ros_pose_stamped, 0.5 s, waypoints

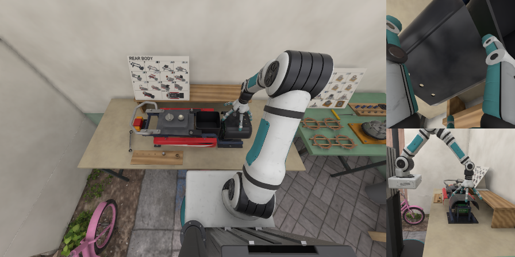R 571 -112 200, 1 1 -100, 100 0 1, 158, tips 0 -119 127, 91 -28 143, 68 94 130, -69 95 129, -95 -28 141. Base. Head 0 57. Camera 12 187 906, 54 0 -84, 0 -100 0
pose: {position: {x: 0.5709, y: -0.1120, z: 0.2000}, orientation: {x: 0.708, y: 0.707, z: 0.004, w: 0.001}}
gripper: {position: 0.1581}
thumb: {thumb_x: 0.0000, thumb_y: -0.1186, thumb_z: 0.1270}
index: {index_x: 0.0915, index_y: -0.0280, index_z: 0.1433}
middle: {middle_x: 0.0682, middle_y: 0.0943, middle_z: 0.1299}
ring: {ring_x: -0.0688, ring_y: 0.0947, ring_z: 0.1295}
little: {little_x: -0.0951, little_y: -0.0284, little_z: 0.1414}
base: {forward: 0.0000, left: 0.0000, turn_left: 0.000}
head: {pan: 0.001, tilt: 0.996}

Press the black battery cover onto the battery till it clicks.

pose: {position: {x: 0.5713, y: -0.1066, z: 0.1621}, orientation: {x: 0.707, y: 0.707, z: 0.006, w: 0.000}}
thumb: {thumb_x: 0.0000, thumb_y: -0.1182, thumb_z: 0.1271}
index: {index_x: 0.0777, index_y: -0.0262, index_z: 0.1484}
middle: {middle_x: 0.0693, middle_y: 0.0952, middle_z: 0.1289}
ring: {ring_x: -0.0693, ring_y: 0.0953, ring_z: 0.1288}
little: {little_x: -0.0820, little_y: -0.0265, little_z: 0.1470}
base: {forward: 0.0000, left: -0.0001, turn_left: 0.000}
